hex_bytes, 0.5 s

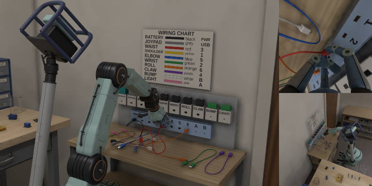R 131 574 1743, 32 81 49, 48 -59 65, 20, tips 0 28 101, 13 2 142, -13 3 142. Base. Camera 652, 0 22 98, 100 -1 0

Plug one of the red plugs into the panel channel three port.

89E8778927D2807807F57800800800800800800800800800800800800
